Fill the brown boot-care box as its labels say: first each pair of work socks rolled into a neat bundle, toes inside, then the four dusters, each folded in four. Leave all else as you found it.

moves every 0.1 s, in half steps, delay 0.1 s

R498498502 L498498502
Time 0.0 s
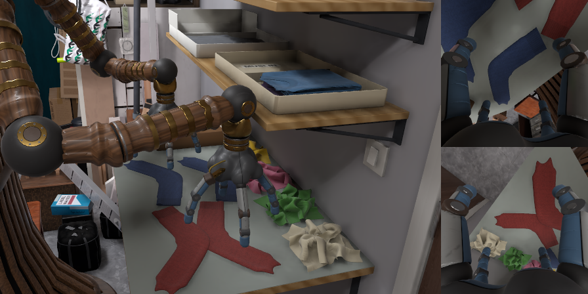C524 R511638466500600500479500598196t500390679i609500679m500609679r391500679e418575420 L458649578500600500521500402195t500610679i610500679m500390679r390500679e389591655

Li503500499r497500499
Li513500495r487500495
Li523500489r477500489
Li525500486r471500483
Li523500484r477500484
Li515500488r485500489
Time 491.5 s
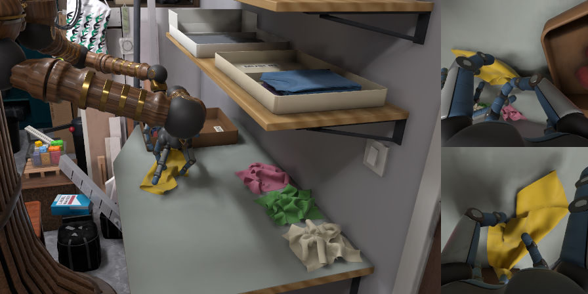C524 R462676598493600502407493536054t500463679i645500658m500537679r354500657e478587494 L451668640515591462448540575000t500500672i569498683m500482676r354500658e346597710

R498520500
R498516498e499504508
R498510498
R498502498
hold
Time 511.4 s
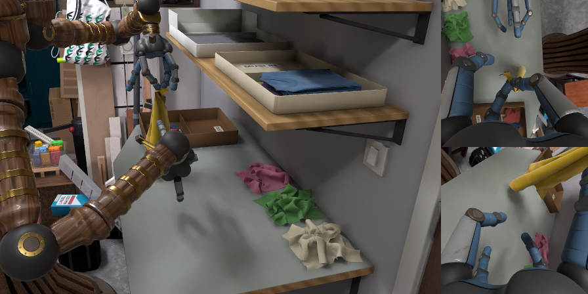C524 R465649549488560579595483527054t500463679i646500657m500537679r396500680e410628413 L450598598513593465438480424000t500500671i569498683m501482676r354500658e393570707

R497500508509500505500r505500500 L496500499503526490500
R495500509509500507500r505500500 L498498502505528491500
R494500511509500507500r506500500 L498498502506528489500
R496502512511500508500r506500500 L498500502506530489500
R496502512511502508500r506500500 L496500501506532489500e502500498
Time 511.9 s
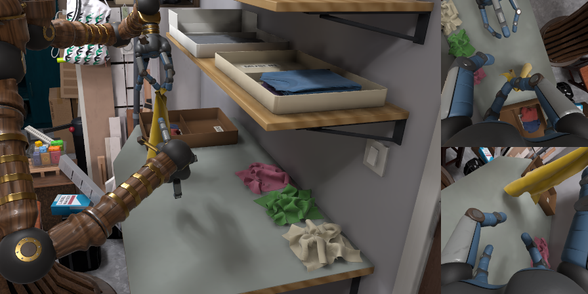C524 R464649552485552584596487525054t500463679i646500657m500537679r404500680e406632416 L449598598513593466419491443000t500500671i569498683m501482676r354500658e393572707

R494500511511502508500r506500500 L496498501506532489500
R494500511511500506500r506500499 L496498501506530489500
R494502511511500506500r505500499e490516513 L498500502506530489500
R494502511511502508500r505500499e490514513 L498500502506532489500
R494500511511502508500 L498498502506530489500
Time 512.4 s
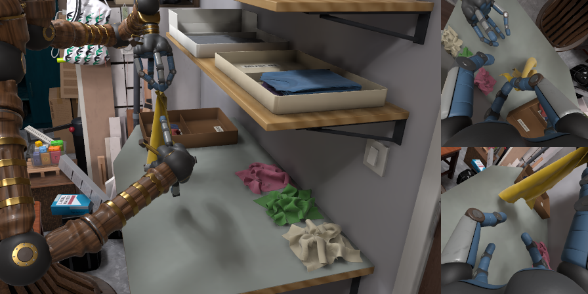C524 R463650555483541590597491523054t500463679i646500657m500537679r413500679e402637420 L449598599513593467404503471000t500500671i569498683m501482676r354500658e394573706

R494500511511500508500 L496498501506528489500
R495500509511500508500 L496500499505528491500
R495500509509500505500 L498500500503528490500
R497502510507500505500 L498498502503526490500
R497500510509500505500 L496498501505524491500
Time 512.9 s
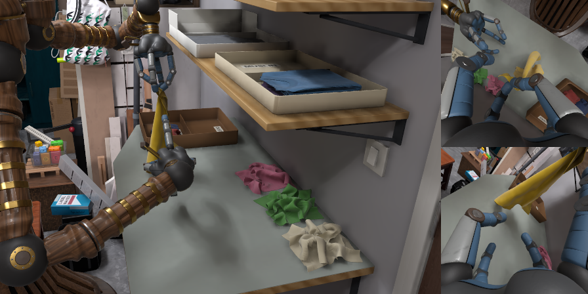C524 R462650559481531593598496522054t500463679i646500657m500537679r415500679e398642424 L449598599513593467401514499000t500500671i569498683m501482676r354500658e394574706

R495500507509502505500 L496500499505522493500
R495502507507502505500 L496500499503522492500
R495500507507500505500 L498498500503522492500e497500504
R497500508507500505500 L498498502503518492500
R497500504 L498498500503510496500
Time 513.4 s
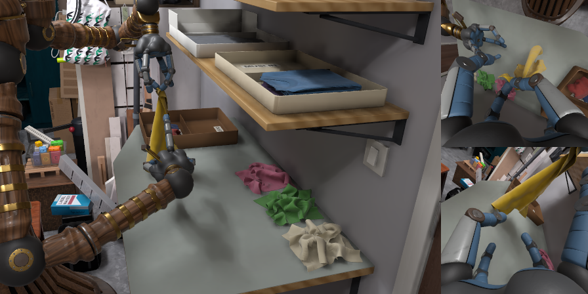C524 R461650561480522595598499521054t500463679i646500657m500537679r415500679e395646428 L449598600513594468404521521000t500500671i569498683m500482676r354500658e394575706

hold
hold
hold
hold
hold
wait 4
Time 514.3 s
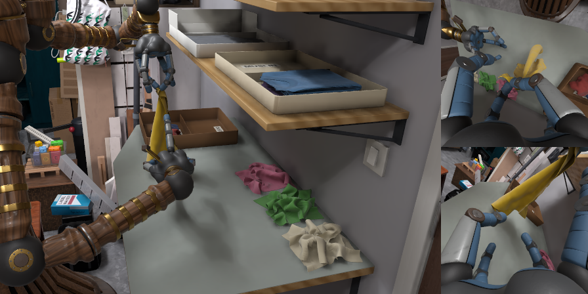C524 R461650562480521596598500521054t500463679i646500657m500537679r415500679e395647429 L449598600513594468405522524000t500500671i569498683m500482676r354500658e394575706

L498498500500502498500
hold
L496500499500500500500
R501500506
R507500519
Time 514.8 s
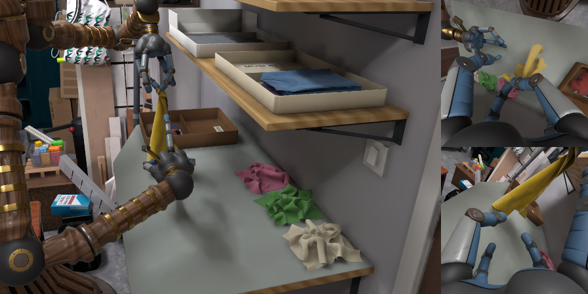C524 R461650562480521596598500521054t500463679i646500657m500537679r415500679e395647429 L449598600514594468406522524000t500500671i569498683m500482676r354500658e394575706

R510500528
R510502530
R509502532
R511500536
R507500537
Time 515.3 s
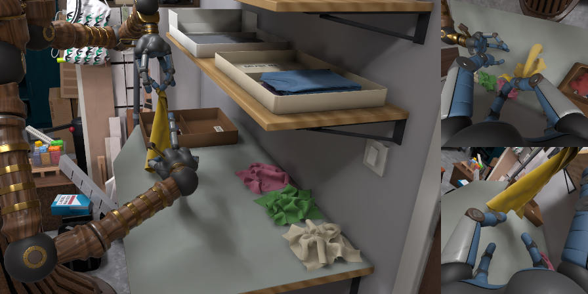C524 R465651569479521596598500521054t500463679i646500657m500537679r415500679e400648434 L449598600513594468405522524000t500500671i569498683m500482676r354500658e394575706

R504502539
R500502540
R496500540
R492500537
R490500537e515502518
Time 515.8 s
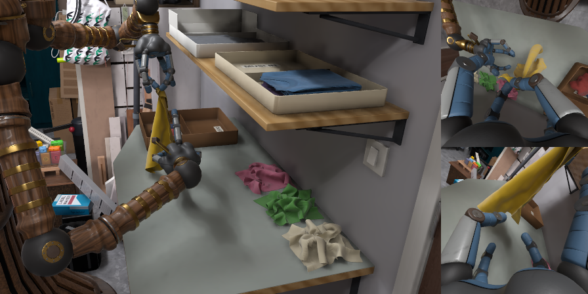C524 R466651580479521596598500521054t500463679i646500657m500537679r415500679e406650441 L449598600513594468405522524000t500500671i569498683m500482676r354500658e394575706

R491500535 L498498498
R491500531
R494500529
R492500527
R493498519
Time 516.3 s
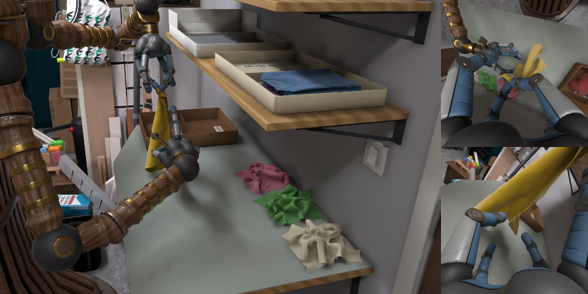C524 R464652590479521596598500521054t500463679i646500657m500537679r415500679e409651446 L449598600513594468405522524000t500500671i569498683m500482676r354500658e394575706

hold
hold
R498500498
hold
hold
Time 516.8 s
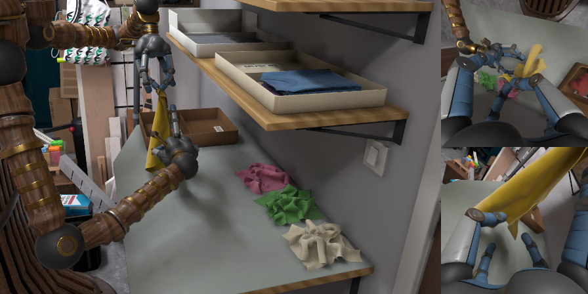C524 R463652593480521596598500521054t500463679i646500657m500537679r415500679e409651448 L449598600514594468405522524000t500500671i569498683m500482676r354500658e394575706

hold
R499500496
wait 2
Rt500502500m500498500
R500498500t500511502m500493501
Rt500513500m500490499
Rt500513499m500489497
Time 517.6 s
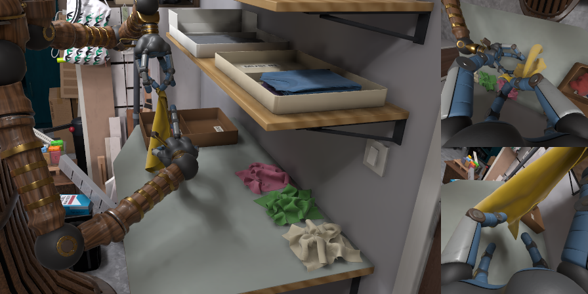C524 R464652593480521596598500521050t500466680i646500657m500535679r415500679e409651448 L449598600513594468405522524000t500500671i569498683m500482676r354500658e394575706

Rt500518495m500487495
Rt500517495m500488496
Rt500518493m500489496
Rt500518491m500489496
Rt500518490m500489496
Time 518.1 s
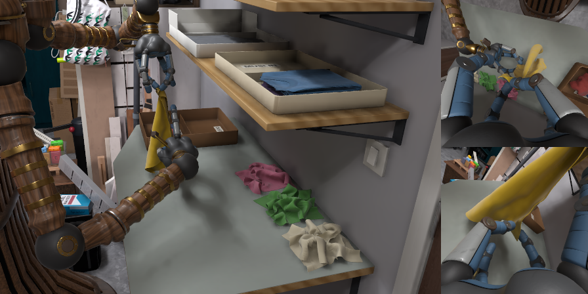C524 R464652593480521596598500521006t500492674i646500657m500518675r415500679e409651448 L449598600513594468405522524000t500500671i569498683m500482676r354500658e394575706

Rm500489496
Rt500512492m500488495
Rm500487494
Rm500487493
hold
Rt500512491
hold
R496498497
R498494486496498497500 L496500499
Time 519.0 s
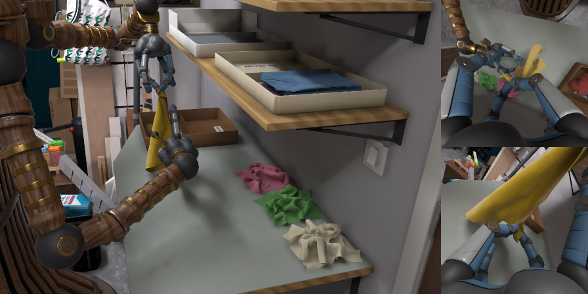C524 R464652593480521596598500521000t500499673i646500657m500516676r415500679e409651448 L449598600513594468405522524000t500500671i569498683m500482676r354500658e394575706

R500488472491498493500 L496502501502502500500
R501482464487498490500 L496504501
R500480462485498490500 L496504501502502500500
R498480461485496490500 L493504503
R498478461486496488500e530464462 L493506503502504500500
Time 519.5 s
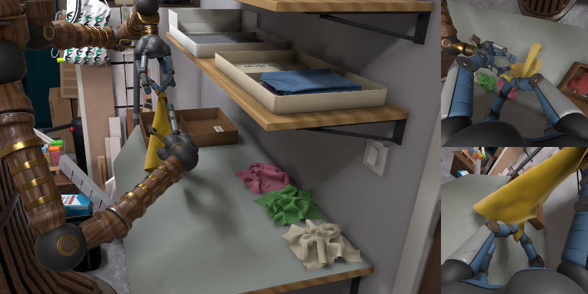C524 R464649585480533592597495523000t500499673i646500657m500516676r415500679e413646441 L448599601513594469406521526000t500500671i569498683m500482676r354500658e394575706

R498476461486496488500e532460460 L494506501
R498474459486496488500 L496506501502502500500
R496470459482494487500 L493506503502502500500
R496468459480492485500 L493506503502504500500
R494464459478490483500 L493506503502504500500
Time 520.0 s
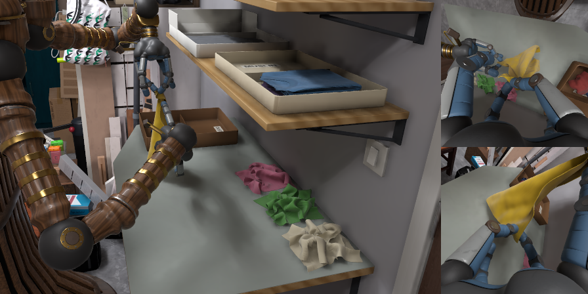C524 R464642573481549585595487528000t500499673i646500657m500516676r415500679e421635429 L447601602511595470406521529000t500500671i569498683m500482676r354500658e392576706

R494462457476490482500 L493508503502502500500
R490458456476488482500 L493508503504502501500
R490456458476488482500 L493508505504504501500
R489456464474490482500 L493508503502504500500
R489458468474490482500e562414489 L493508503502502500500
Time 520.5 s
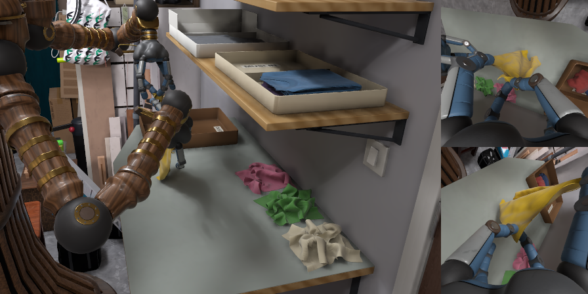C524 R462632561485570570589479541000t500499672i646500657m500516676r415500679e434617421 L446604603510595472407519532000t500500671i569498683m500482676r354500658e392577706

R488458474476488484500e561412497 L493508503502502500500
R487460478475486488500 L493508503504502503500
R489462480475488490500 L493506503504502503500
R488464484477488490500 L495506503502502502500
R488466486479488491500 L493508503502502502500
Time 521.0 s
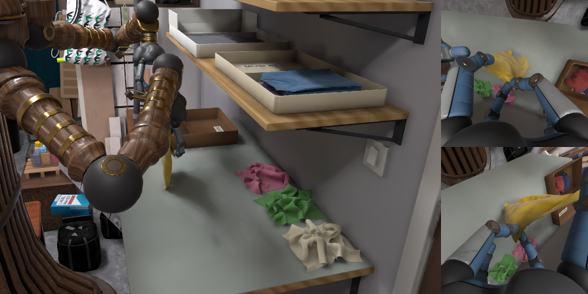C524 R459621554489586549580479556000t500499672i646500657m500516676r415500679e451593420 L445607604508596474408517535000t500500671i569498683m500482676r354500658e391578706

R488466486479490491500 L494508501502502500500
R488468488479490491500 L494506501504502501500
R487470492481490491500 L496504501
R489470492483490491500 L496504501502502502500
R489474494483492493500 L496504501
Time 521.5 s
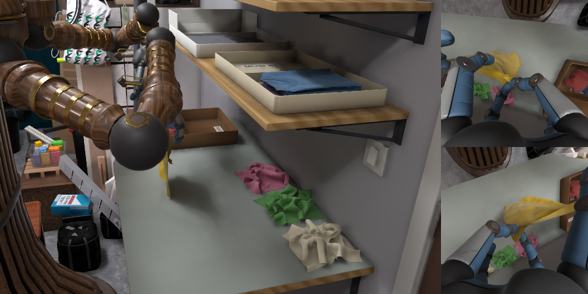C524 R457613550493595531573484567000t500499672i646500657m500516676r415500679e463574427 L444609605506597476408515537000t500499671i569498683m501482676r354500658e391578706

R490482497488494496500
L498500500502500500500
R499498496498500500500
hold
hold
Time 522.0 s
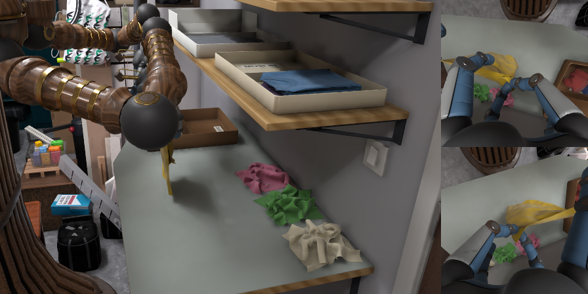C524 R456610549495597523570487570000t500500672i646500657m500517676r415500679e467566432 L443610605505597476408514538000t500499671i569498683m501481677r354500658e392578706

hold
hold
hold
hold
hold
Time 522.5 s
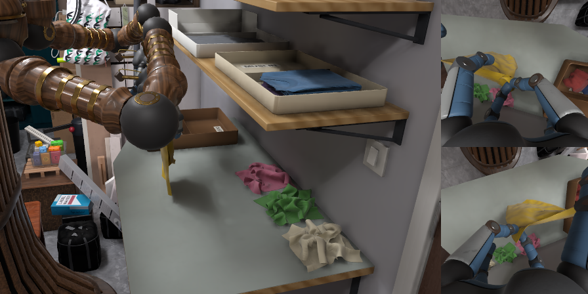C524 R456610549495597523570487570000t500500672i646500657m500517676r415500679e467566432 L443610605505597476408514538000t500499671i569498683m501481677r354500658e392578706

hold
hold
hold
hold
hold
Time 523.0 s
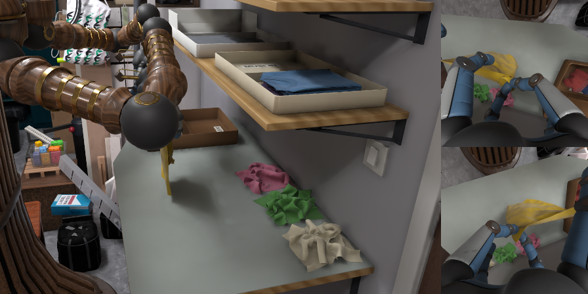C524 R456610549495597523570487570000t500500672i646500657m500517676r415500679e467566432 L443610605505597476408514538000t500499671i569498683m501481677r354500658e392578706

hold
hold
hold
hold
hold
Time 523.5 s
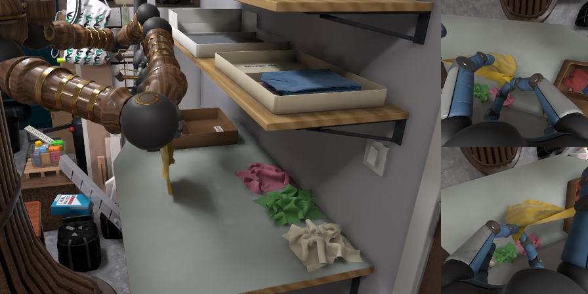C524 R456610549495597523570487570000t500500672i646500657m500517676r415500679e467566432 L443610605505597476408514538000t500499671i569498683m501481677r354500658e392578706

Li507501497
Li517501499
Li517501499
Li517501498
Li517501497
Li517500496
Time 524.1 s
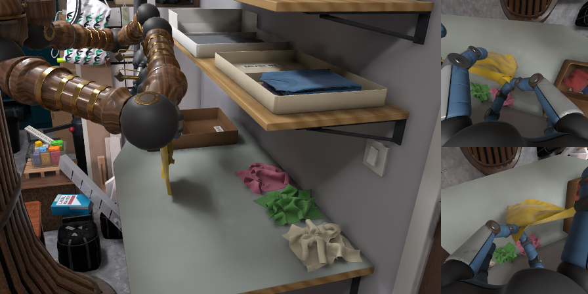C524 R456610549495597523570487570000t500500672i646500657m500517676r415500679e467566432 L443610605505597476408514538000t500499671i588500681m501481677r354500658e392578706

Li517500496
Li517500495
Li517500494
Li517500493
Li516500492
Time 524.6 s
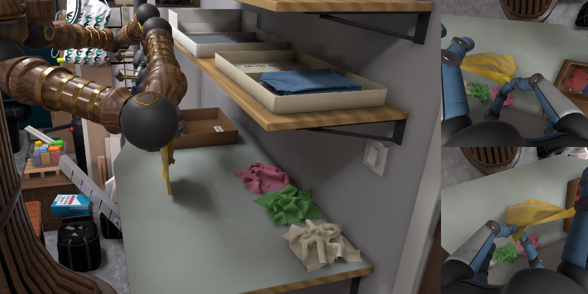C524 R456610549495597523570487570000t500500672i646500657m500517676r415500679e467566432 L443610605505597476408514538000t500499671i614500674m501481677r354500658e392578706

Li516500491
L496500499500498500500i514500492
R498496500 L496498499500490502500i511500494
R498494500 L498498498499482504500i508500495
R498494500 L501496496497478506500i508499495
